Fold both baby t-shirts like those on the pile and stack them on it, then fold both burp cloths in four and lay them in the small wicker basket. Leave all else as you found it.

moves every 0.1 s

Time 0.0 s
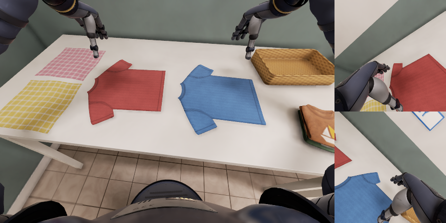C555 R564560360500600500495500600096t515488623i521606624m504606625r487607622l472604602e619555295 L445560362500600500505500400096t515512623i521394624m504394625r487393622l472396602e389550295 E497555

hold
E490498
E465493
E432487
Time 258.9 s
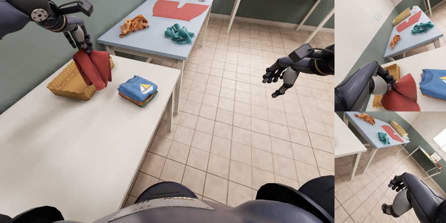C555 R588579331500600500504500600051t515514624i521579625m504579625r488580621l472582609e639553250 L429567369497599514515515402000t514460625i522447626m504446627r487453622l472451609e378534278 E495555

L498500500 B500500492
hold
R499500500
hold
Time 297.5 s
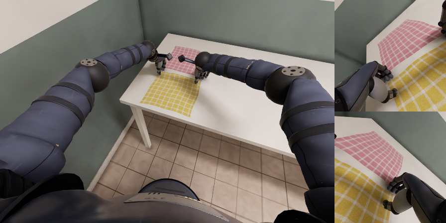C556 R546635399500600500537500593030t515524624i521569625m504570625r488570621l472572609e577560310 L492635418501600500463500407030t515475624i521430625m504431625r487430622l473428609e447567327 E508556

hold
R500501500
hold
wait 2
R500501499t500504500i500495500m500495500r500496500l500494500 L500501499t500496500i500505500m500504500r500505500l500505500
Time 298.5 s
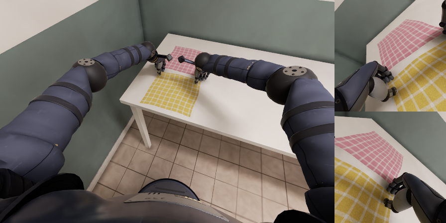C556 R545635398500600500537500593018t515529624i521562626m504563625r488564621l472564609e577560310 L492635417501600500463500407020t515471624i521437625m504436625r487437622l472435609e445567327 E508556

R499501497t500503500i500494500m500495500r500495500l500496500 L499501498i500505500m500504500r500505500l500505500
R499501497t500504500i500494500m500495500r500495500l500496500 L499501498t500497500i500505500m500504500r500505500l500505500e497495501
R499501498i500493500m500495500r500495500l500496500 L499501497t500497501i500506500m500504501r500505500l500505500
R499501498t499504500i500493499m500495500r500495500l500496500 L498501497t500497500i500506499m500505500r500505500l500505500
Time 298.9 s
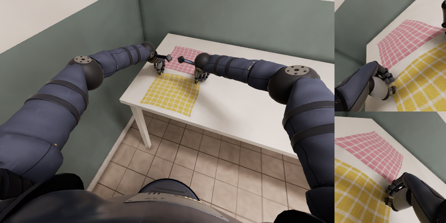C556 R545635397500600500537500593008t515533624i521556626m504557625r488558621l473559609e578559310 L492635415501600500463500407010t515467624i521443626m504441626r487443622l472441609e443565327 E508556

R499501497t499504500i500492499m500495500r500495500l500496500 L498501498t500496500i500506500m500505500r500505500l500505500
R499501497t500504500i500493499m500495500r500495500l500496500 L499501498t500495500i500506500m500506500r500505500l500505500
R500501498t500505500i500494499m500494500r500495500l500496500 L499501498i500506500m500505500r500506500l500505500
R500501499t500505500m500494500r500495500l500496500 Lt500495500i500507498m500505500r500506500l500505500
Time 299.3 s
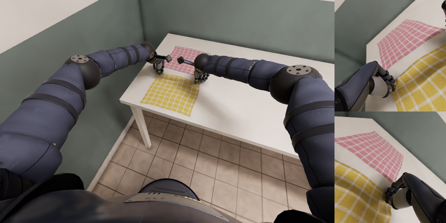C556 R545635396500600500537500593000t515536625i522549625m504551626r487552622l472554609e579559310 L491635415501600500463500407000t515463625i521449626m504448626r487450622l472448609e441564327 E508556

Rt500506500r500495500l500495500 Lt500495500m500506500l501504500
Rt500505499m500498499r500496500l500495500 Lt500494500i500503499
Rt502516494i499492496m500495497 L499502500t500492499
Rt503528487i498485493m501491495 Lt500491499
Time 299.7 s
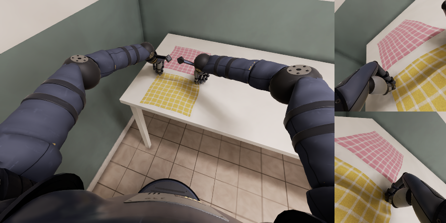C556 R545635396500600500537500593000t515539625i521545624m503548626r487547622l472549609e579559310 L491635414501600500463500407000t515461626i521452625m504451627r487453622l473451609e441564327 E508556

Rt505536482i497482491m501489494 Lt501489497i500504499m500504498
Lt502478491i498511495m501507496
Lt504467483i497517492m501511494
Lt505465481i497520490m501511494
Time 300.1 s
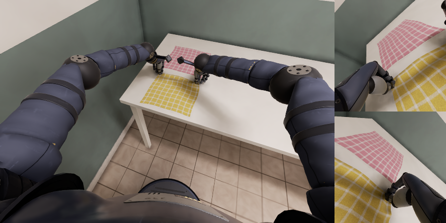C556 R545635396500600500537500593000t516540624i521547624m508549626r487547622l472549609e579559310 L491635414501600500463500407000t513455624i521451625m503455625r487453622l473451609e441564327 E508556

hold
Lt506471484
Lt505472484i496519490
Lm498508495
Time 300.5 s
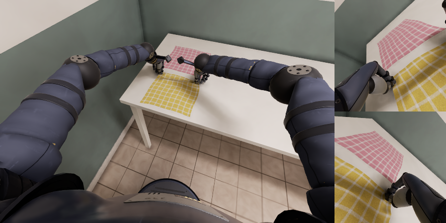C556 R545635396500600500537500593000t516540624i521547624m508549626r487547622l472549609e579559310 L491635414500600500463500407000t515453623i523451625m507454625r487453622l473451609e441564327 E508556

hold
hold
Li496520490
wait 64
R500499500 L500498500
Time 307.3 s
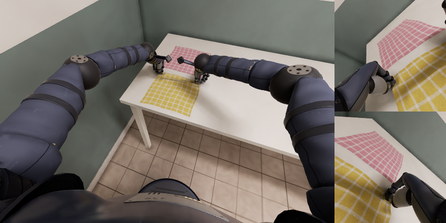C556 R545635396500600500537500593000t516540624i521547624m508549626r487547622l472549609e579559310 L491635414501600500463500407000t514453623i522451625m505455625r487453622l473451609e441564327 E508556

R500497499501500499500 L500496500501500500500
R500493499 L500493499
R499490499501500500500 L500491498501500500500
R499489499502500500500 L499489498501500500500
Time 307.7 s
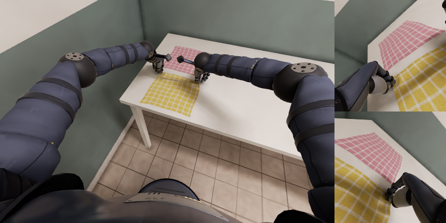C556 R544633395500600501537499593000t516541624i521547625m508549626r487547622l472549609e580557309 L491633414501600501463501407000t514453623i522451625m505455625r487453622l473451609e438562327 E508556

R500490498 L499490498501500499500t501505502i499500500m499495501r500496500l500498500
R499492498501500499500 L499492499501500499500t500506501i500498500m498494501l500496500
R499494499 L500494499501500500500i500499500
R500497500 Lt500501499i500502499m498496501
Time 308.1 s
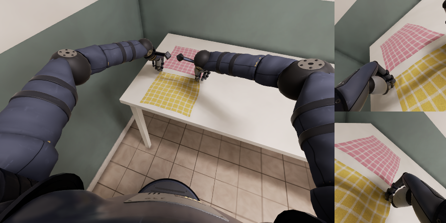C556 R544629394501600503537497593000t516541624i521547625m508549626r487547622l472549609e581554309 L491629413501600503463503407000t514454623i523447626m504453624r487450622l473448609e436559327 E508556

hold
R500500500 Lm499497502
hold
Lm499497502
hold
Lt500504500i501499500m499496501r500498500l499498500
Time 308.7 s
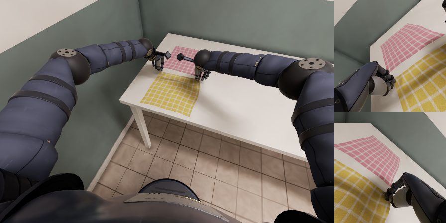C556 R544629395501600503537497593000t516541624i521547625m508549626r487547622l472549609e581554309 L491629413501600503463503407000t514454622i523448626m502451626r487449622l473447609e435559327 E508556

L501500500t500514502i501491502m499488502r500489501l498490501
L502501500t500524502i502480502m499482502r500484500l499485501
L503502500499500500500t501524501i500481501m500482500r500484500l500484500
L504503501i499485499l501486499
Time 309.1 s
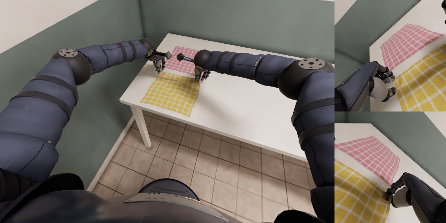C556 R544629395501600503537497593000t516541624i521547625m508549626r487547622l472549609e581554309 L492629413501600502463503407028t514475624i524432628m501433627r487434622l471433610e437560327 E508556

L504503501499500501500i498493499m502491499r500491500l501491499
L504503500t500502500i498497499m502495499
L503503500499500500500
L502502500i499500499l500499500
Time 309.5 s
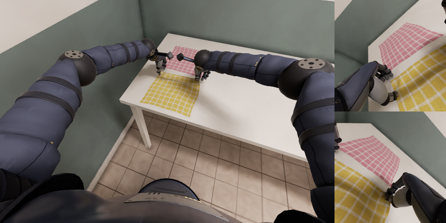C556 R544629395501600503537497593000t516541624i521547625m508549626r487547622l472549609e581554309 L493631414501600501463501407043t514482624i522425626m503425626r487426622l472424609e439561327 E508556

L502501501499500500500t500499501
L501501501i499501500m500501500
Li499501500
hold
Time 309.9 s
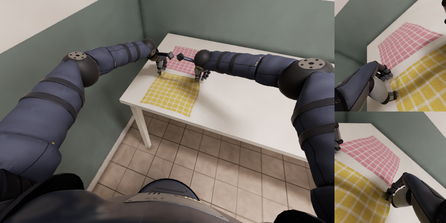C556 R544629395501600503537497593000t516541624i521547625m508549626r487547622l472549609e581554309 L494631414501600500463500407041t515481625i521426626m504426626r487425622l472423609e441562327 E508556

L500499500
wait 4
L500501500
L500503500
L500505500
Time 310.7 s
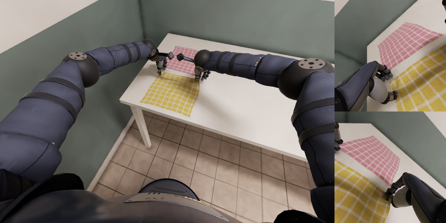C556 R544629395501600503537497593000t516541624i521547625m508549626r487547622l472549609e581554309 L494632414501600500463500407041t515481625i521426626m504426626r487425622l472423609e441562327 E508556

L500506500
L500507499
L500506499
L500505500
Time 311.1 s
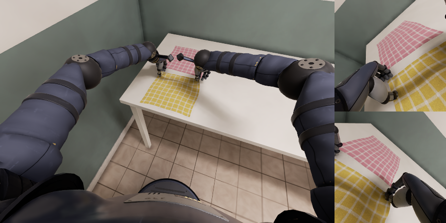C556 R544629395501600503537497593000t516540624i521547625m508549626r487547622l472549609e581554309 L494635414501600500463500407041t515481625i521426626m504426626r487425622l472423609e442564327 E508556

L501503500
L500502500
Lt501499500
hold
hold
